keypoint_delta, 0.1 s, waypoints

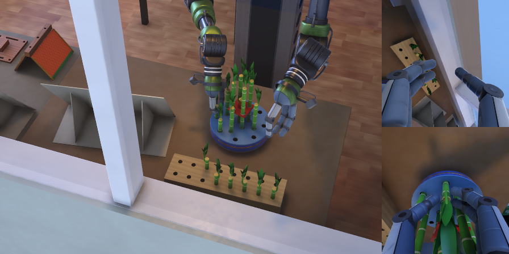R 64 1482 1357, 12 99 -2, 24 -1 97, 19, tips 0 -18 145, 12 17 146, -12 18 147. L 210 1214 1016, -28 84 -47, -61 -53 -59, 34, tips 0 26 145, 12 -24 146, -12 -25 147. Base. Camera 1602, -1 76 65, 100 2 0

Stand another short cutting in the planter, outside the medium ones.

R495490500497500487503500513t500493500i500507500m500508500 L500500500503503502498498496t500500500i500500500m500500500 B500500500
